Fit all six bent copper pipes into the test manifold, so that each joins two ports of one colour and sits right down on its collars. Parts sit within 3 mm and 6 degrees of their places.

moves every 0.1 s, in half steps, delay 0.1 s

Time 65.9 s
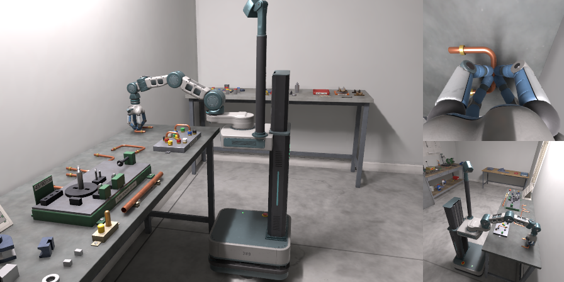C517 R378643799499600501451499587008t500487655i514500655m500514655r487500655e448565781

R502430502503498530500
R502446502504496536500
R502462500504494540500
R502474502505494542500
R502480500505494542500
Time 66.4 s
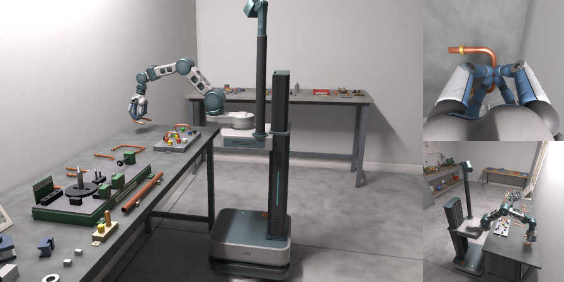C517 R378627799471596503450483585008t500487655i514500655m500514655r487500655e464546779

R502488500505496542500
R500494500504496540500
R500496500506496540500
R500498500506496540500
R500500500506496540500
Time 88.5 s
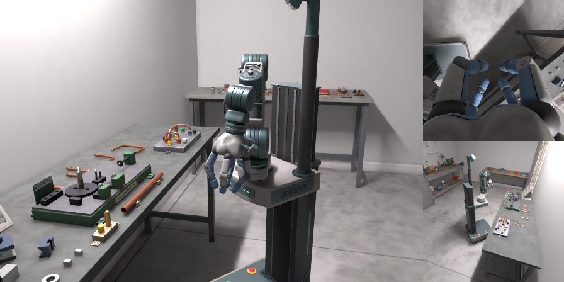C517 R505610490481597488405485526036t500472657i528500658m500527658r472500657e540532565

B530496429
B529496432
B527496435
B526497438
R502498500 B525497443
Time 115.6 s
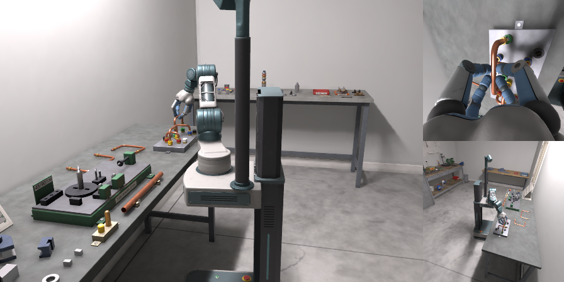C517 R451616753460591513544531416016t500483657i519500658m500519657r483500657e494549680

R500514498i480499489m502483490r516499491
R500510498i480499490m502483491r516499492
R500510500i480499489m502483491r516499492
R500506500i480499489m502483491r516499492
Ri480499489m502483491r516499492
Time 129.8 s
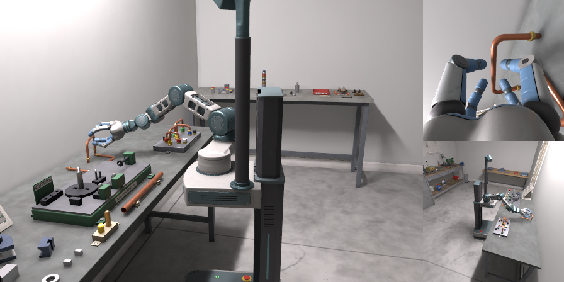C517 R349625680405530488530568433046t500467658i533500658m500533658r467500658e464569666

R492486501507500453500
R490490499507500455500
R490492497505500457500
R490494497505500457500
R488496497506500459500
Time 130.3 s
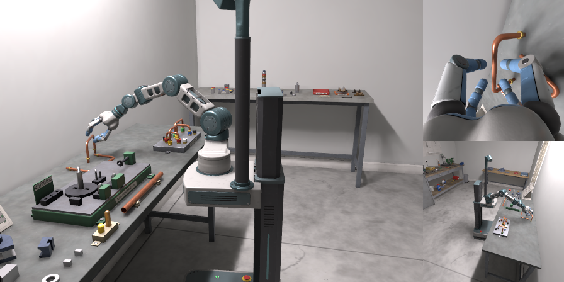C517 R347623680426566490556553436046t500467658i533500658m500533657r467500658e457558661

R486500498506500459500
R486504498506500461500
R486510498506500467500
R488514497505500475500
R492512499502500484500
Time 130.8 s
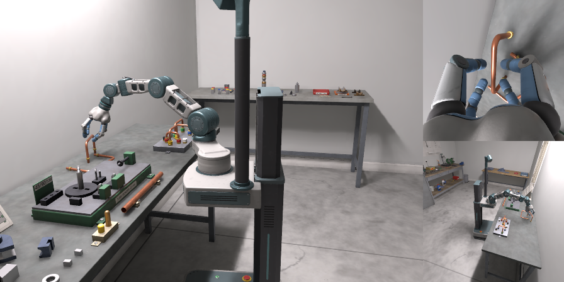C517 R344623680453588494571533438046t500467658i533500658m500533657r467500658e441561658

R496506500
hold
hold
hold
hold
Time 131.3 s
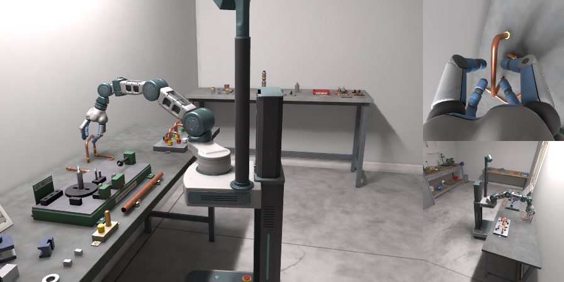C517 R344625680460591495573529438046t500467658i533500658m500533657r467500658e436563657

Rt500505500i495500500m500495500r505500500
hold
Rt500505500i494500500m500495500r506500500
Rt500505500i494500500m500495500r506500500
Rt500505500i494500500m500495500r506500500
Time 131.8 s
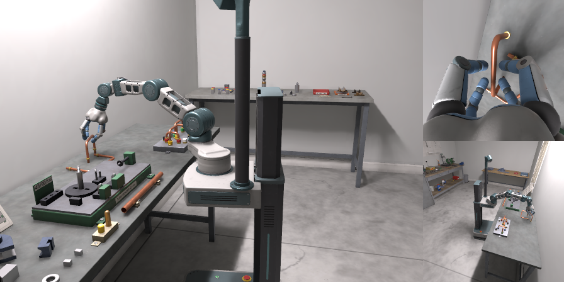C517 R344625680460591495573529438037t500472658i528500658m500529658r472500658e436563657

Rt500505500i494500500m500495500r506500500
Rt500505500i494500500m500495500r506500500
Rt500505500i494500500m500495500r506500500
Rt500506500i494500500m500495500r501500500
Rt500501500i500500499m500495500
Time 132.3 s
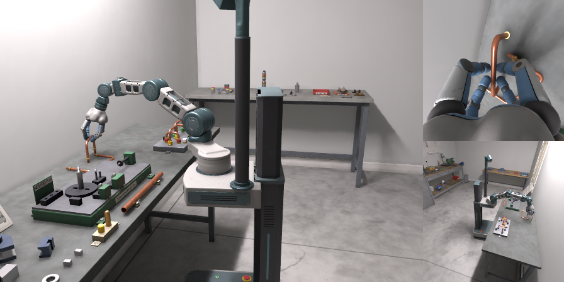C517 R344625680460591495573529438023t500480658i521500658m500522658r479500658e436563657

Rt500502499i496500498m500499499r504500498
Rt500506497i490500495m500493496r511500495
Rt500511495i483500492m500487493r518500492
Rt500513494i479500490m500482491r521500490
R500498500t500512494i480500490r519500491
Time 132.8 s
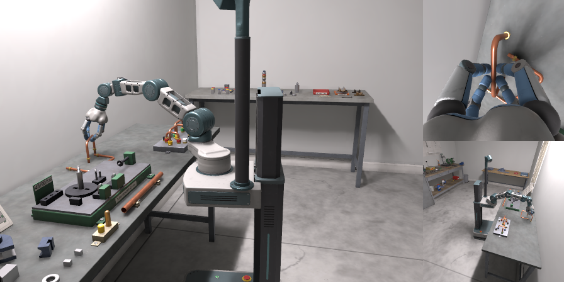C517 R344625680460591495573529438017t500482657i519500658m500519657r482500657e436563657

R500478500m500483491
R502454500
R510430503500506500500
R523416508500516500500
R544412517500530500500
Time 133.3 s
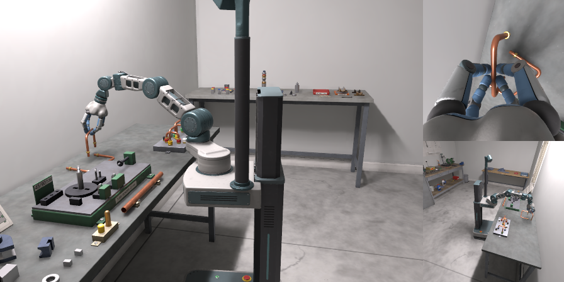C517 R345614681459591496571529435017t500483657i518500658m500518657r482500658e436560657

R567418527500546500500
R580434531500554498500e576450476
R584452531500556498500
R582468531500558500500
R582474533500558500500
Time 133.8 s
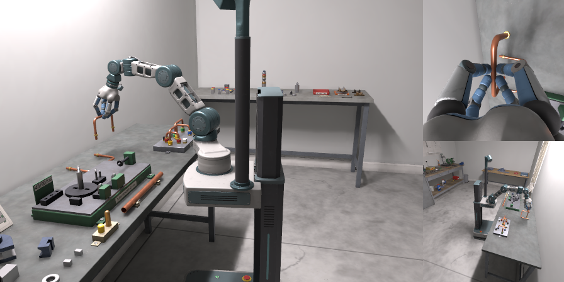C517 R364597689462591514536528411017t500483657i518500658m500518657r482500658e453546651

R582478533502558498500
R580484535502558498500
R580488533500558498500
R582490535500560498500
R582494535500560498500
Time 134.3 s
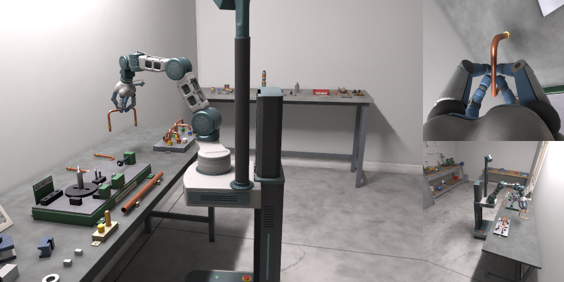C517 R386591698474591531484528405017t500483657i518500658m500518657r482500658e465538645

R580496535500558496500
R581498537502558496500
R578500536502560498500
R578504536500560498500
R581506537500558498500e477510513
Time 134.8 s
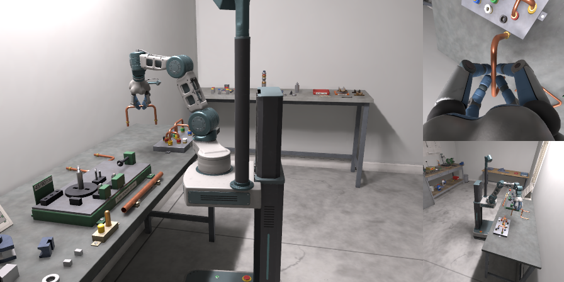C517 R409590708494591540437528427017t500483657i518500658m500518657r482500658e467536643

R581508539500558498500e476512519
R581510537500560498500
R581514537502560498500
R579520540502558496500e470506517
R581524541500558498500e468506520
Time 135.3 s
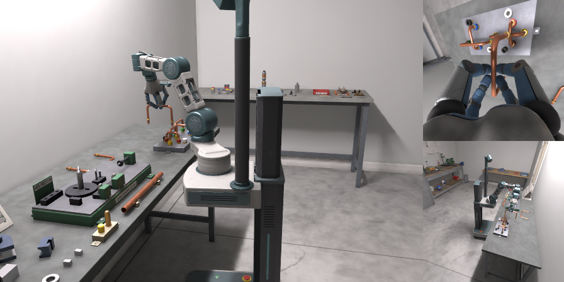C517 R431593718516592537409528470017t500483657i518500658m500518657r482500658e462538647

R579530538500558498500e473512525
R568542533500550498500e489514529
R553550526500538498500e507512525
R534550516502524498500m501483491e520506516
R515544506502510500500m501483491
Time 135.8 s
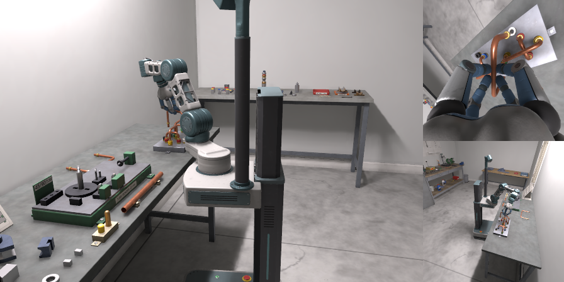C517 R450603727531591526405529513017t500483657i518500658m500518657r482500658e458540654

R504526500500502500500m501483491
R500510498m501483491
R498504500m501483491
R500500500m502483491
Rm502483491
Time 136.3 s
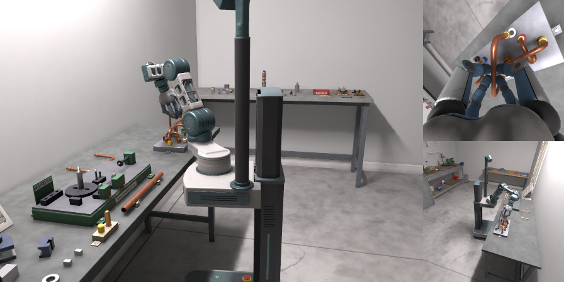C517 R451609727532591525405529515017t500483657i518500658m500518657r482500658e461540655

Rm502483491r517500491
Rm502483491
R499500492500500502500m502483491
R496500486500498504500m502483491
R499504488m502483491
R500510496500500502500m502483491
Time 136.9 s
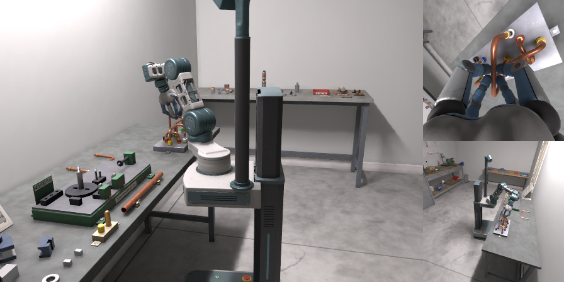C517 R450609726531592526405528514017t500483657i518500658m500518657r482500658e463539654

R498514500m502483491
R500512500m502483491
R502510498m502483491
R500510500m502483491
R500506500m502483491
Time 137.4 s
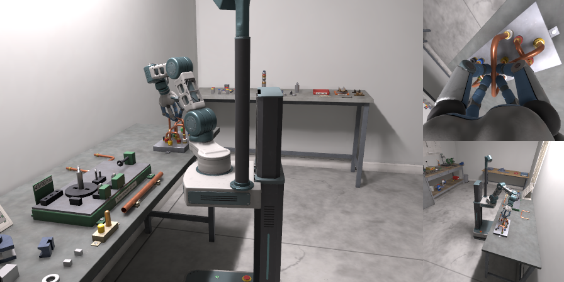C517 R450612725530592526405527514017t500483657i518500658m500518657r482500658e465538653

Rm502483491
Rm502483491
Rm502483491
R498500500m502483491
R500508500m502483491
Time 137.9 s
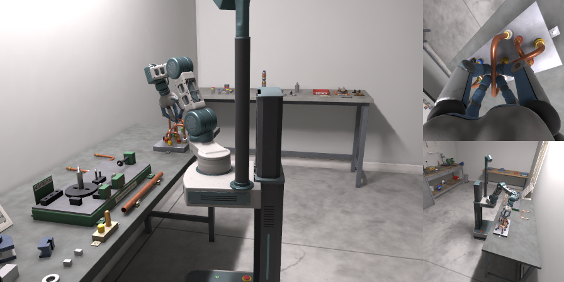C517 R450613725530592526405527514017t500483657i518500658m500518657r482500658e465538653

R500516498m502483491
R500518500m502483491
R500516500m502483491
Rm502483491
R500502498m502483491
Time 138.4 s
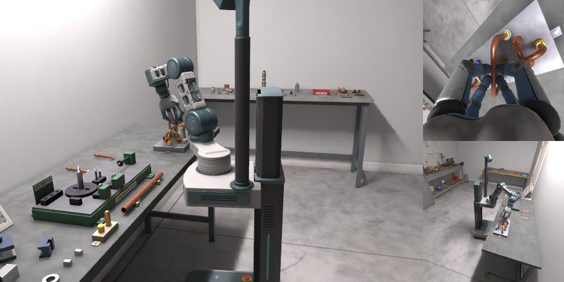C517 R450617725530592526405527514016t500483657i518500658m500518657r482500657e466538654

Rm503483491
R500502500m503483491
Rt500509495i484500492m502486493r514500493
Rt500504499i494500498m501495498r505500498
R500500500t500499500i501500500m500501500r499500500
Rt500497500i503500500m500503500r497500500
R498496498t500495500i505500500m500505500r495500500
R496486496t500491500i509500500m500509500r491500500
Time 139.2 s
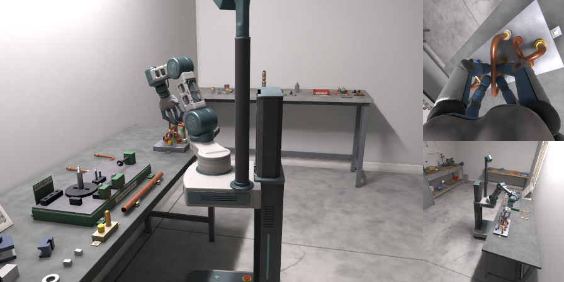C517 R450617725530592526405527514020t500481658i520500658m500520657r480500658e466538654

R493474493t500492500i508500499m500509500r491500499
R489464491t500496500i504500499m500504500r495500499
R489456491r499500500
R491458493
R493466493m500499500
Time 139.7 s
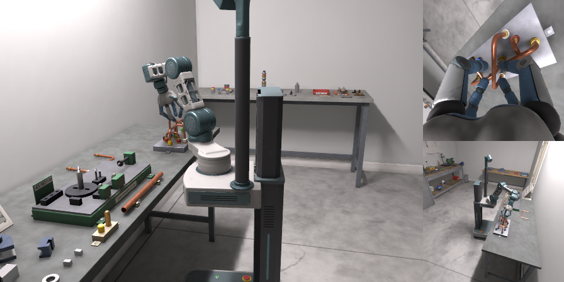C517 R448609723529592526405527514037t500472657i528500657m500529657r472500657e464538652

R498480496
hold
R500500500
hold
R498500496
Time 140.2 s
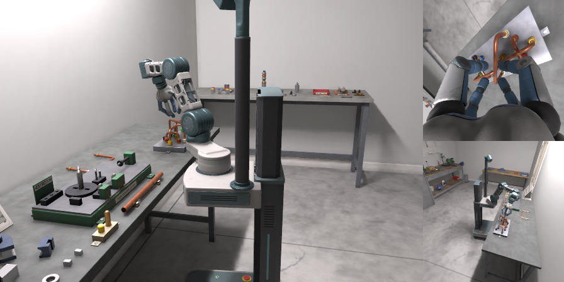C517 R447604723530592526405527514036t500472657i528500657m500528657r472500658e461538652

R482500482499500506500
R462498462500502514500
R448496447498502518500
R441498440498504522500
R439500438498506522500
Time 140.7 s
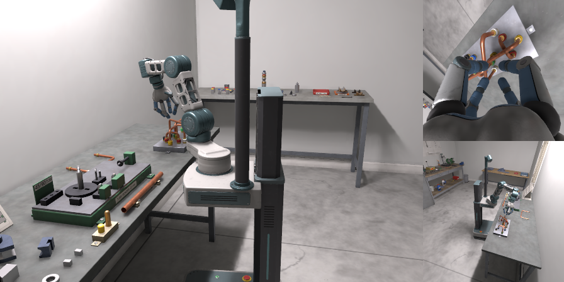C517 R440604716522594525403519515036t500472657i528500657m500528657r472500658e464535647

R441500438497506525500e542486475
R439500438497508525500e542490479
R441500440497510525500
R439502438497510525500
R437502437495512527500
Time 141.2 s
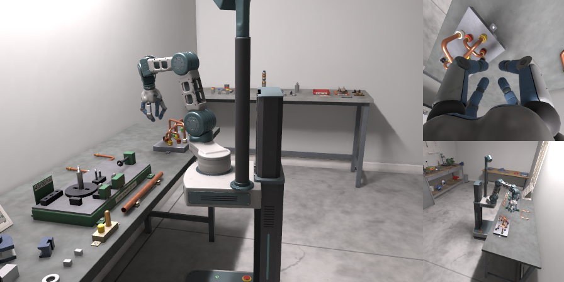C517 R423604699504597523402499522036t500472657i528500657m500528657r472500658e473532639

R434504435493516529500
R432506433493518529500
R430508429493520529500
R428510427491522531500
R428512427487526532500
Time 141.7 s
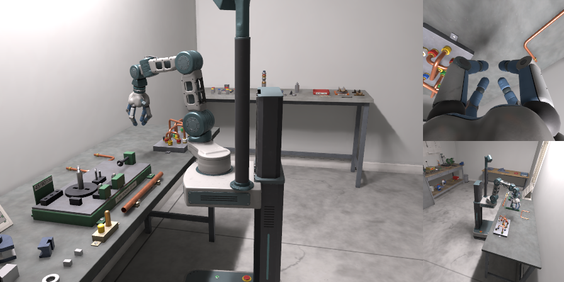C517 R405606681484597520410477537036t500472657i528500657m500528657r472500658e478530634

R426514428485530532500
R423520426485534530500
R423526424483538526500
R428534427482542518500
R432542433481544512500
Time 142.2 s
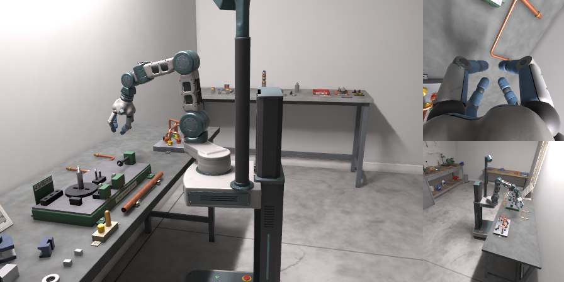C517 R384611661464592516434462565036t500472657i528500657m500528657r472500658e474530630

R442556444483542510500
R457568458485538508500
R475568477490524505500
R491560491494510503500
R498540500498504502500
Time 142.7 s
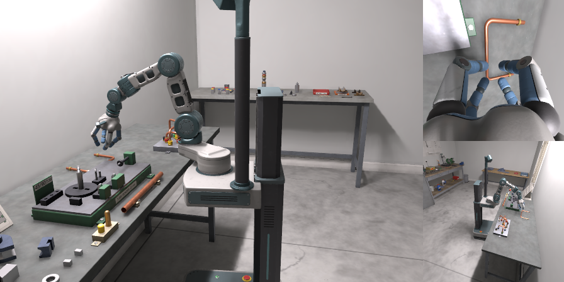C517 R371626647463591516463469588036t500472657i528500657m500528657r472500658e458532626

R500518502
hold
hold
hold
R500500500
R500502500500500498500
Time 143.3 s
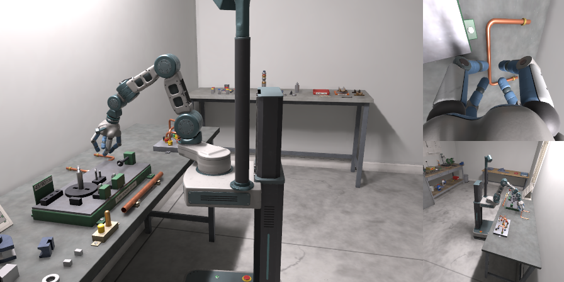C517 R371631647462591516465470589036t500472657i528500657m500528657r472500658e455533626

R492510503495500489500
R484520504489500475500
R476534505484500462500
R473542507481500456500
R479550506484500462500
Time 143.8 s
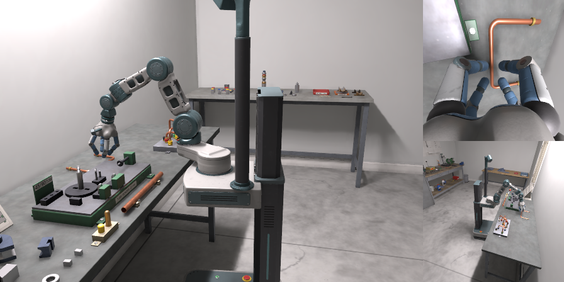C517 R368636648478597509461483590036t500472657i528500657m500528657r472500658e444537628

R485554506489498473500
R492546503494498487500e458540517
R496536500
R502520500500502500500
hold
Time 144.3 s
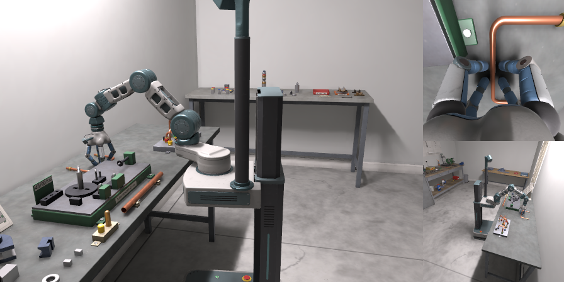C517 R365648649500600500458500591036t500472657i528500657m500528657r472500658e427549633

hold
Rt500504500i496500500m500496500r504500500
Rr505500500
Rt500505500i496500500m500496500
Rt500505500i496500500m500496500r505500500
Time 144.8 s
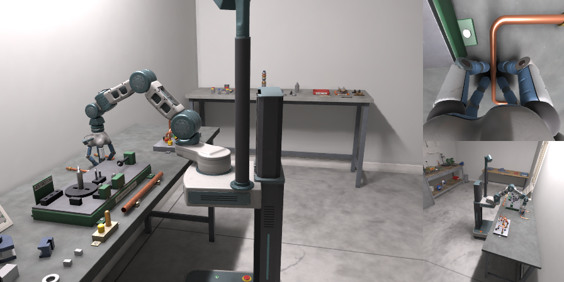C517 R365649649500600500459500591029t500476657i525500657m500525657r476500657e427550633

Ri496500500m500496500r504500500
Rt500504500i496500500m500496500r504500500
Rt500505500i496500500m500496500r504500500
Ri496500500m500496500r504500500
Rt500499500i498500500m500501500r505500500
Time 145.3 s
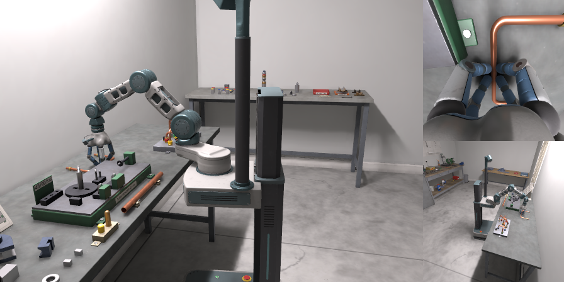C517 R365648648500600500459500591018t500482658i520500657m500520658r482500657e427550633

Rt500508495i487500493m500487493r513500493
Rt500519488i472500482m500471482r527500482
Rt500526483i462500472m500461472r537500472
Rt500520489i469500479m500469479r531500478
Rt500518490i473500482m500472482r527500481
Rt500518489i472500481m500471481r528500480
Rt500519489i471500480m500470480r529500479
Rt500519488i470500479m500470479r530500478
Rt500520487i469500478m500469477r531500477
R500502500t500521487i468500477m500468477r532500476
R500486500t500521486i467500476m500467475r533500475
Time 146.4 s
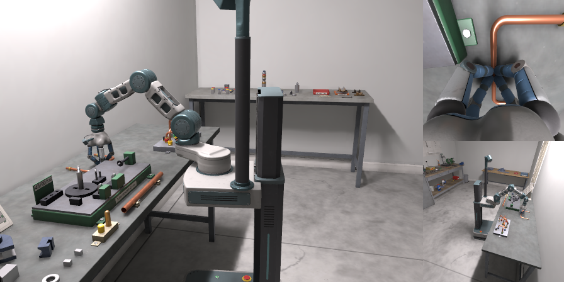C517 R365648649500600500459500591008t500487655i514500655m500514655r487500655e427549633

R500464500
R498434502500498502500
R501414506502494502500
R504398514506488503500
R505388524511480507500
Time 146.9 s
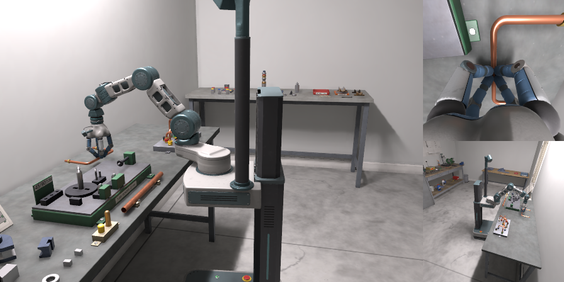C517 R365636649499600501457499590008t500487655i514500655m500514655r487500655e431545631

R507396531517470508500
R510416539521464510500
R511434545523460510500t500522486i467500475r533500474
R513446549527458507500
R514456551531456507500
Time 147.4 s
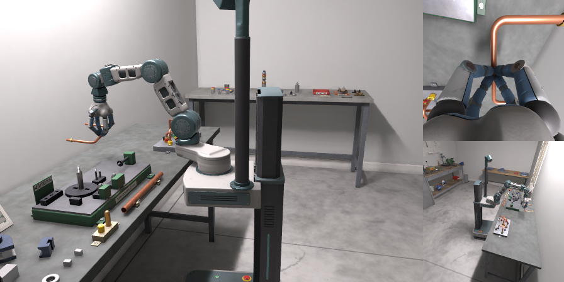C517 R367612659489598514434482573008t500487655i514500655m500514655r487500655e442538628

R514464553533454506500
R516470557536454502500
R516476557538454500500
R512480553538456500500
R514484555538458498500
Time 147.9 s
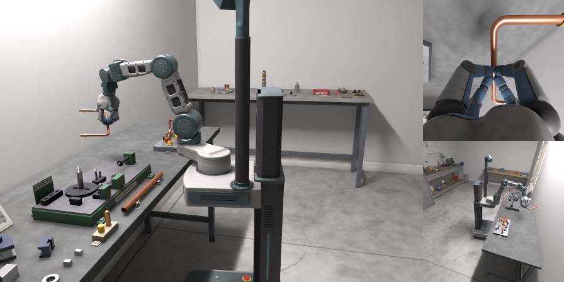C517 R371602674475590536412463531008t500487655i514500655m500514655r487500655e453533627

R516488557540458496500
R514492557544460493500
R514494555543462491500
R514496555543464491500e528500517
R516500557545466489500
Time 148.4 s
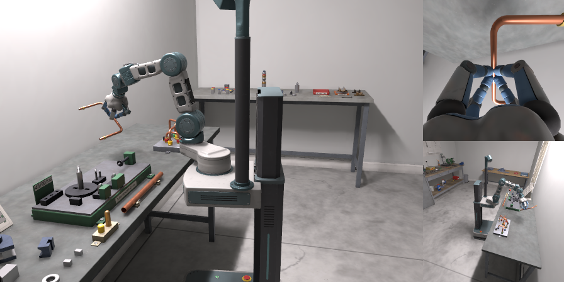C517 R374599690461574555408466481008t500487655i514500655m500514655r487500655e462532629

R516504557547468487500
R512506555547470485500
R512508557549472485500
R515510559551476484500
R514512557550478482500
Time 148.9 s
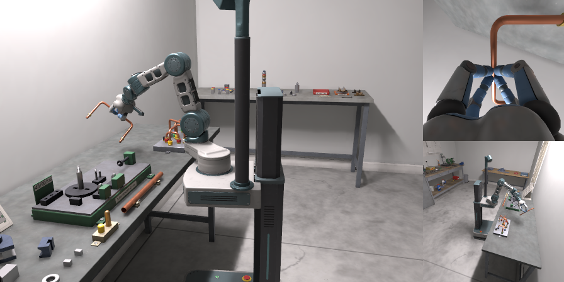C517 R377599706450552570417494445008t500487655i514500655m500514655r487500655e465532634

R512516557550480480500
R515520559550482480500
R515524561552486480500
R513528559552488480500
R511536559552490478500
